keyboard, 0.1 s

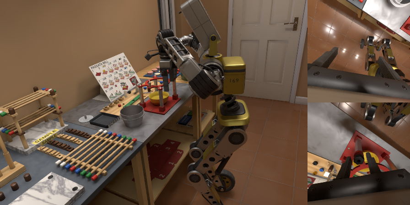R 84 521 1506, -12 99 -3, 25 0 -97, 40. L 33 383 1000, 0 100 0, 27 0 96, 110. Base. Camera 709, -4 43 90, 100 10 0

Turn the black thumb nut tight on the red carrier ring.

R> l2
